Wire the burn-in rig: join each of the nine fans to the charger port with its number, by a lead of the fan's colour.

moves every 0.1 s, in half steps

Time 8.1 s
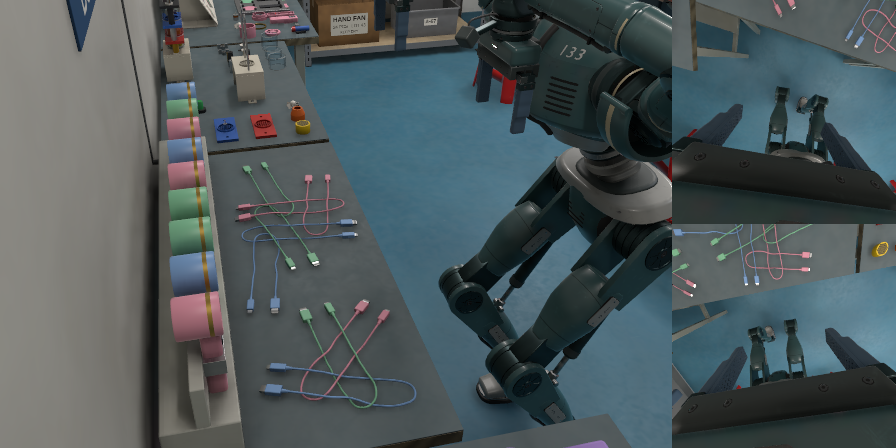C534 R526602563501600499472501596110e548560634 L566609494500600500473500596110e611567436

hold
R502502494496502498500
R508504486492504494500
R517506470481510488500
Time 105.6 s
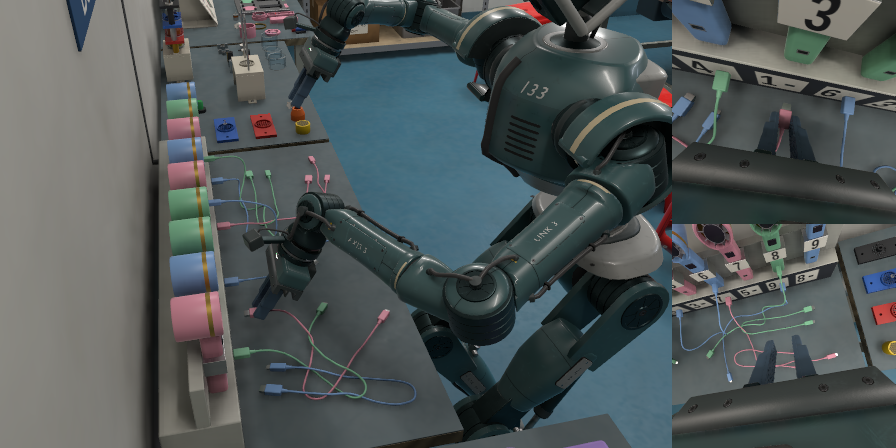C534 R478640575452587489477499597023e549612638 L466683458450586489480501598016e547635410

L475500494500492502500e487492513
hold
hold
L500500500
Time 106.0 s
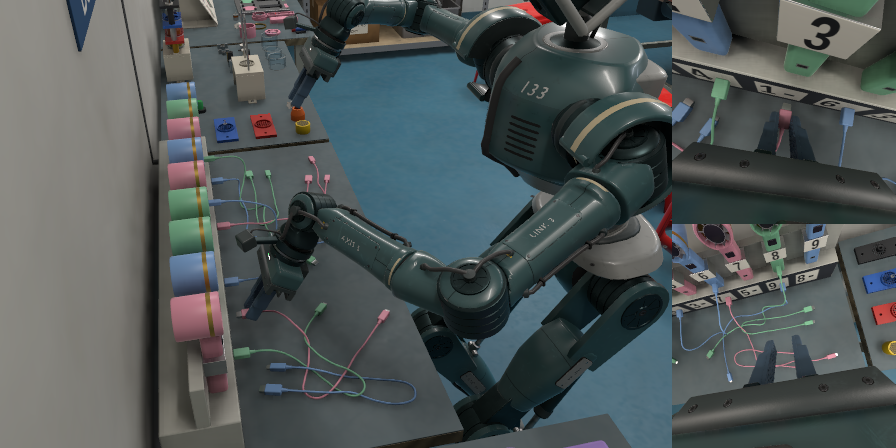C534 R478640575452587489477499597023e549612638 L464683457450585487478501598016e545634412

L498500500
L490500498
L484500498500500502500
L482500498
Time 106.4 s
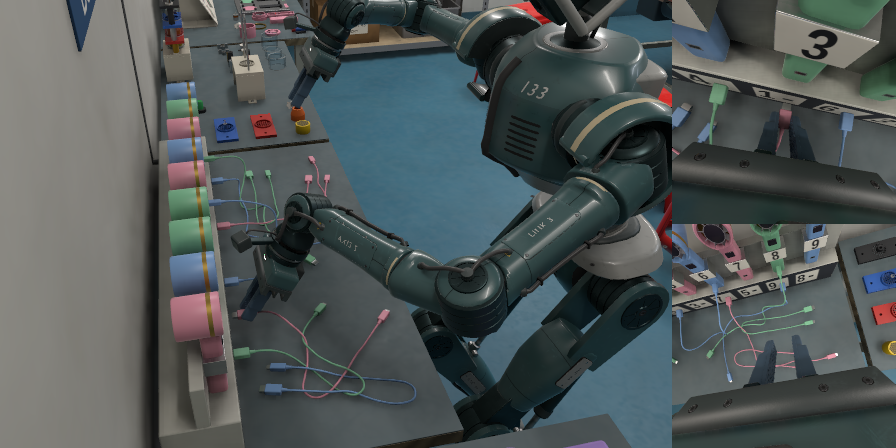C534 R478640575452587489477499597023e549612638 L462683457449585487478501598016e545634413

L484500496
L484498496
L481500496
L477500495
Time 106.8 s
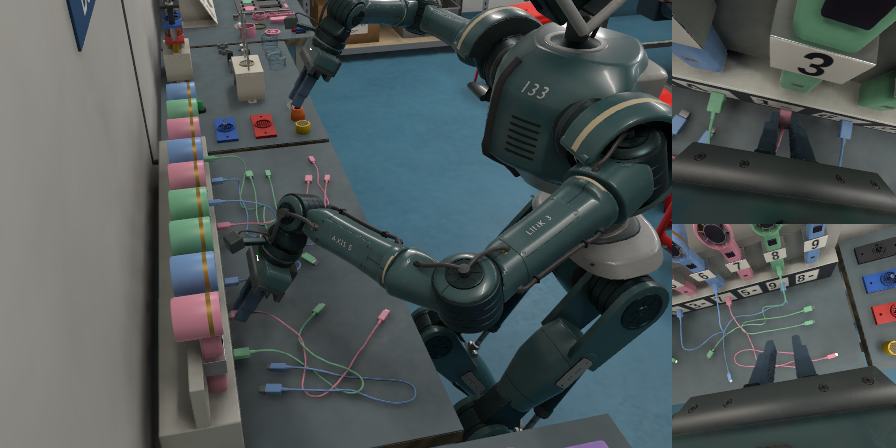C534 R478640575451587489477499597023e549612638 L459683456450585487478501597016e544633414

L473500494
hold
hold
L492500498
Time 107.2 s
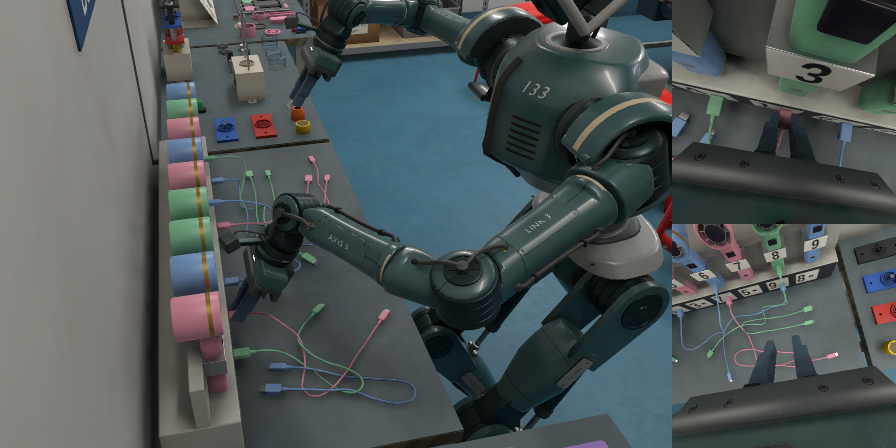C534 R478640575451587489477499597023e549612638 L458683456451586487478502598016e543633415

L502500500
L504500501
hold
hold
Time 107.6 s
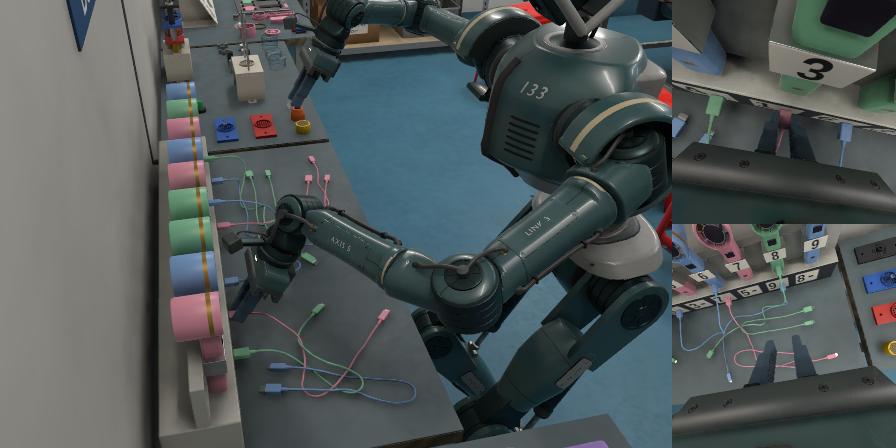C534 R478640575452587489477499597023e549612638 L458683456449585487478501598016e544634414

L504500501500500500512
hold
L502500500
hold
L502498500
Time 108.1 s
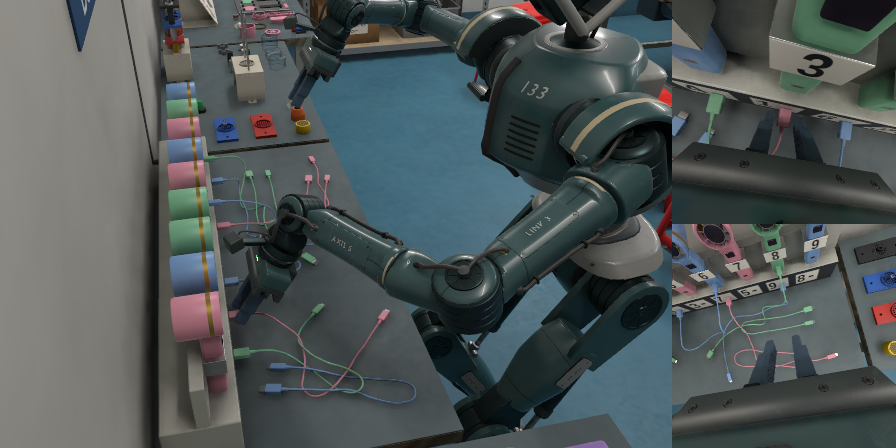C534 R478640575452587489477499597023e549612638 L459683457449585487478501598028e544634414

L510486502500502500500
L520474501
L529470482500508500503
L533474454500512498500
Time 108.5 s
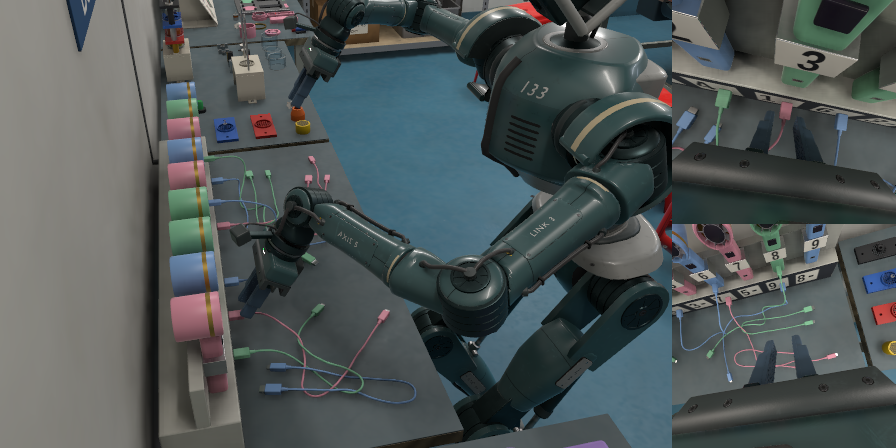C534 R478640575452587489477499597023e549612638 L463679456449585488480501598031e546632411

L535484430500518498500e551478432
L535494418500520498500
L535500412500522500500
L533502411500522500500
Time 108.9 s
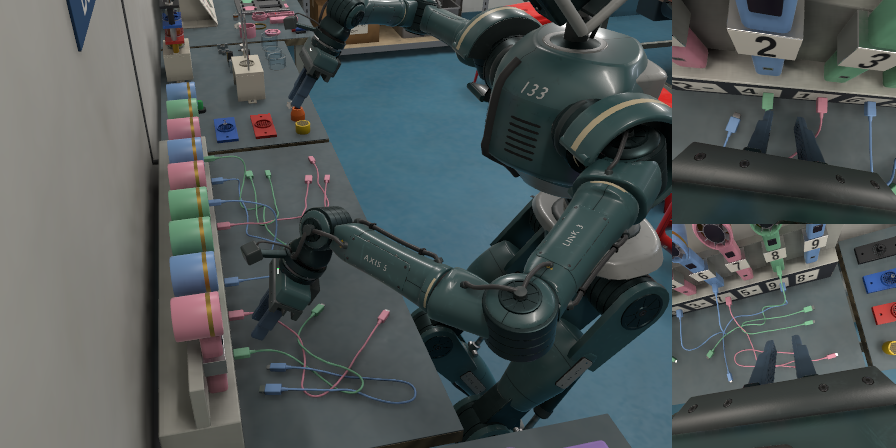C534 R478640575452587489477499597023e549612638 L470677440448586496494501600031e558629396

L532504415500520500500
L527508426500516498500
L520516447500510498500
L511522468
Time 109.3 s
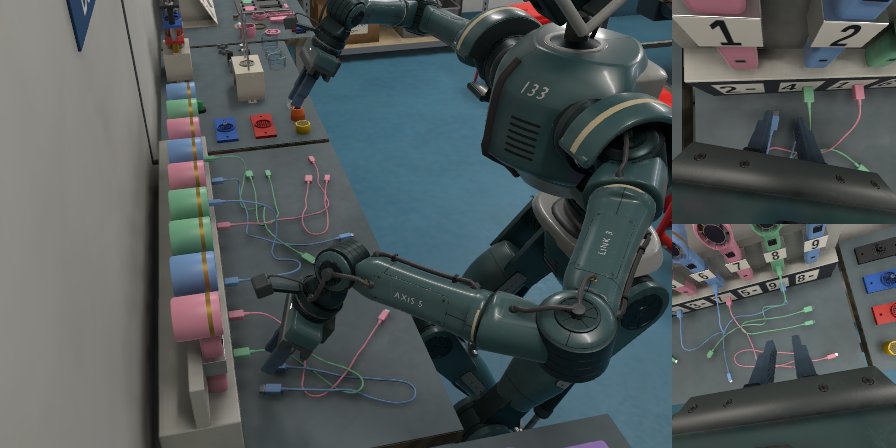C534 R478640574452587489477499597023e549612638 L476678424449586502506501600031e570627388

L506516485
hold
hold
hold
L500514502
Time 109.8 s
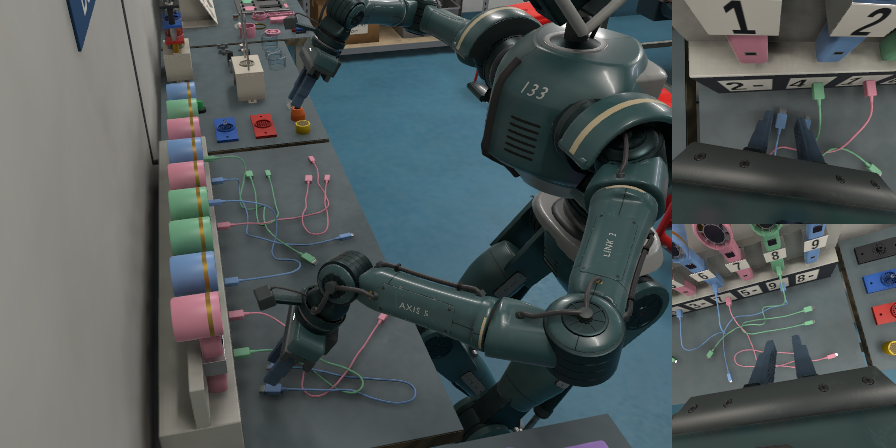C534 R478640575452587489477499597023e549612638 L476681422449586502506501600031e572628388

L500528500
L500536500
L500534500
L500534500
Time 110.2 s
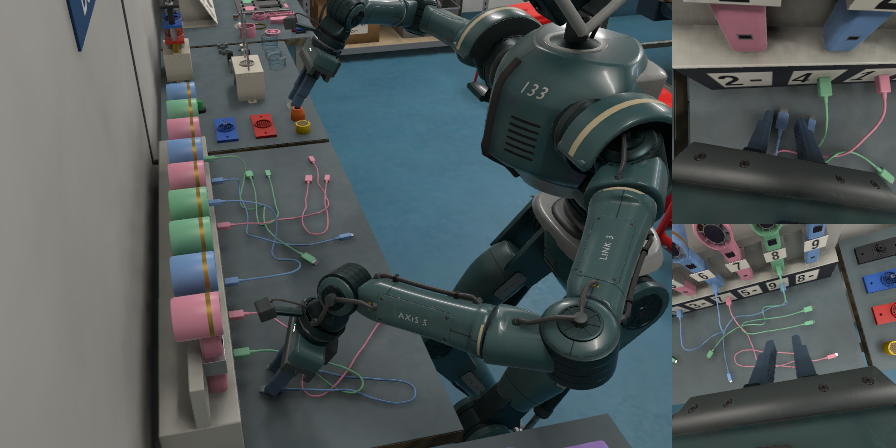C534 R478640575452587489477499597023e549612638 L476687423449586502506501600031e571630389

L500530500
L500518500
hold
L500504500
L500504500500500500469
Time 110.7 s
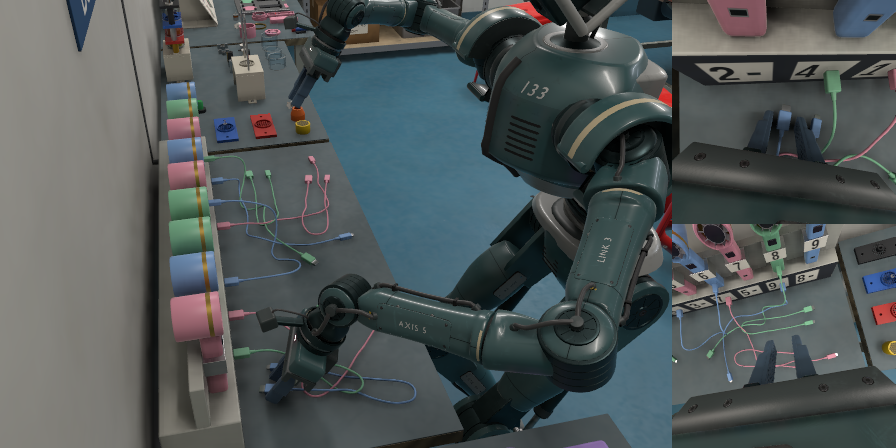C534 R478640575451587489477499597023e549612638 L476691423449586502506501600031e571632389

hold
hold
hold
hold
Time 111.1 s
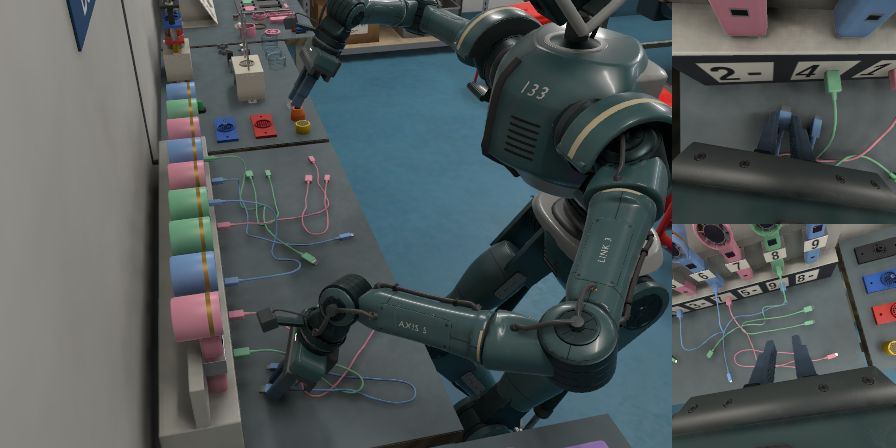C534 R478640575452587489477499597023e549612638 L476691422449586502506501600016e572632389

hold
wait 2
L504490501500494500500e498490498
L507474497500488500500
L509460486500480500500
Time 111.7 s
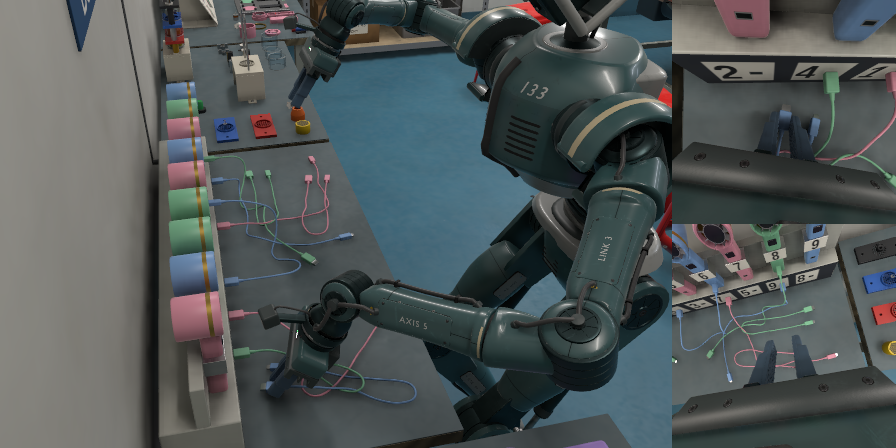C534 R478640575452587489477499597023e549612638 L477688422449586500502501600016e572630388

L510462474500472500500
L502476466500470500500
L492490463500474502500
L480498471499482506500
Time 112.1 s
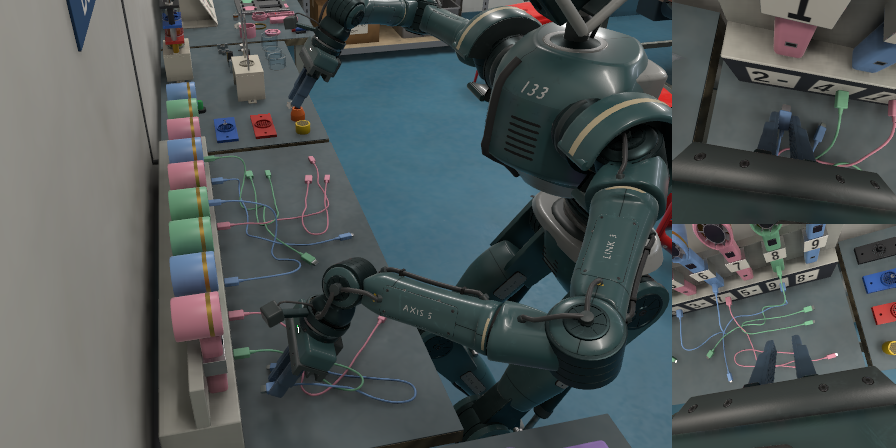C534 R478640575452587489477499597023e549612638 L478683416449585490482501598016e572629388

L473500484498490510500
L481500494
L492500498
hold
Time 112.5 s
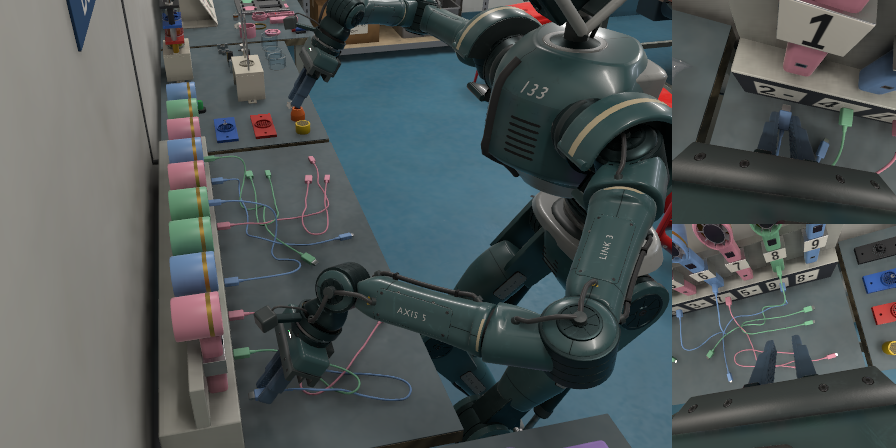C534 R478640575452587489477499597023e549612638 L474683414446583487478502598016e571630389

hold
L492500498
L484500496
L482500496
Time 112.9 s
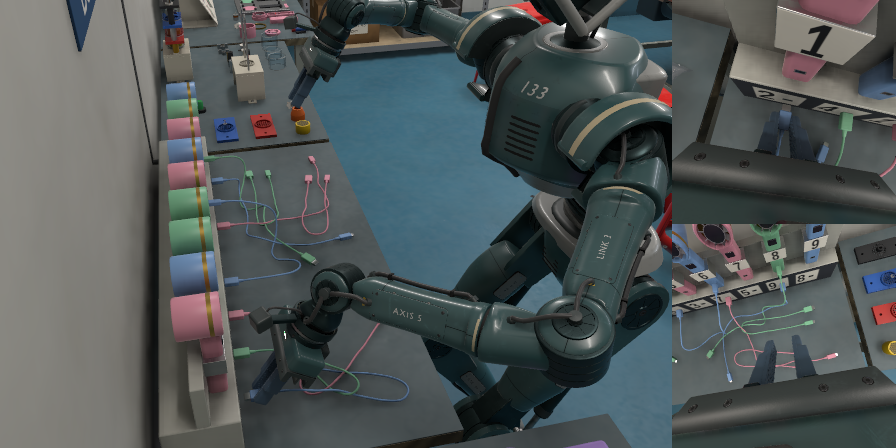C534 R478640575452587489477499597023e549612638 L472683413446583487478502598016e570630389

L484500496
L484500496
L481500496
L478500497
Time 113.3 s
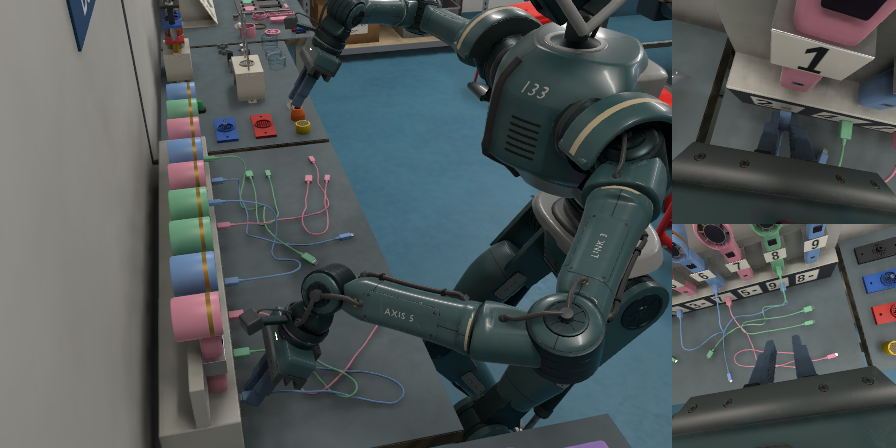C534 R478640575451587489477499597023e549612638 L469683413447584487478502598016e568630391

L475500494
L477500495
L484500496
L494500499
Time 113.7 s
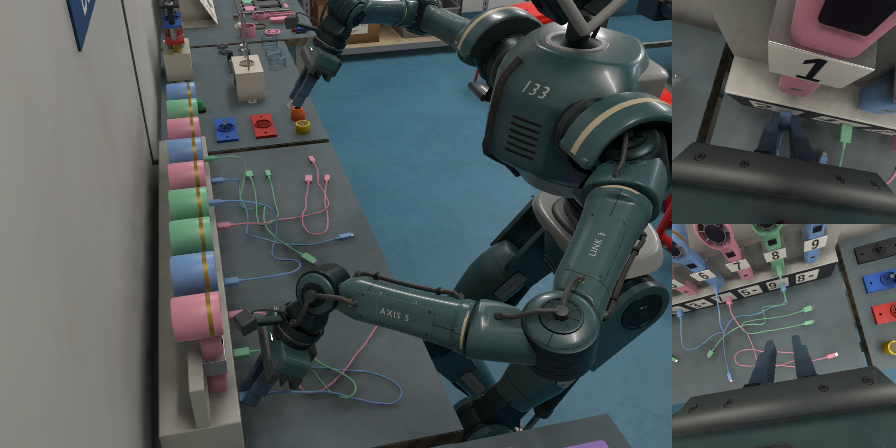C534 R478640575451587489477499597023e549612638 L468683412448584487478502598016e566630392

L504500501
L506500501
L505500503
hold
hold
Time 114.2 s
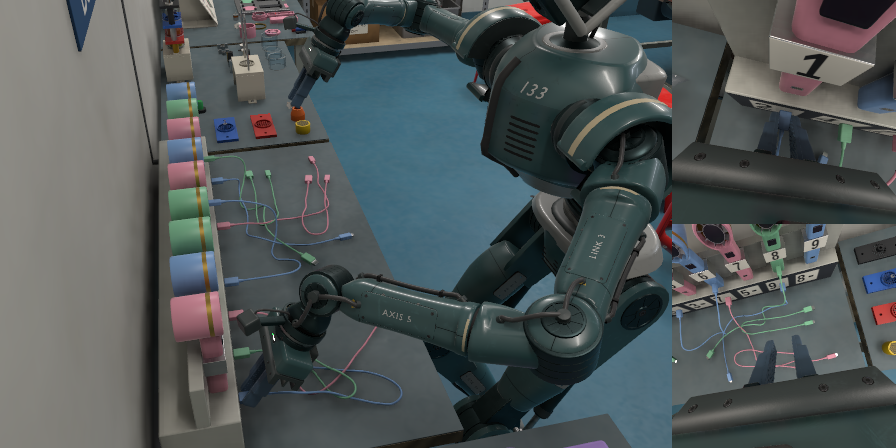C534 R478640575452587489477499597023e549612638 L468683412446583486478502598016e567631391

L505498503500500500512
hold
hold
L500502498
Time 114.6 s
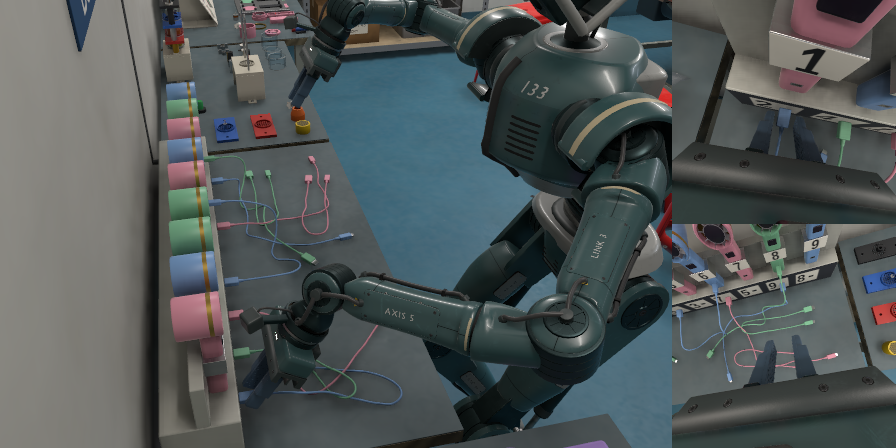C534 R478640575452587489477499597023e549612638 L469683413446583486478502597028e568631391

L506494501500502498500
L516480504501504496500e509482490
L523470518501512494500
L526472537502524490497
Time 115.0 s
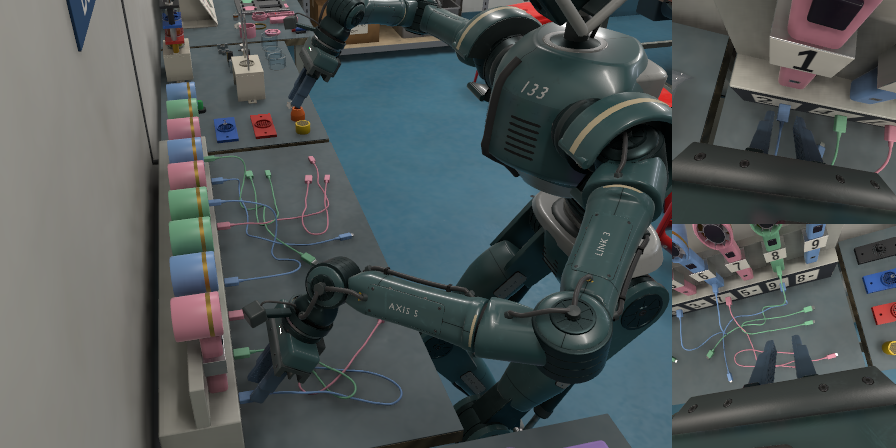C534 R478640574452587489477499597023e549611638 L472679414447584489482502598028e569628389

L524482555501532486500
L519494562502536484500
L514510556502530484500
L509522539
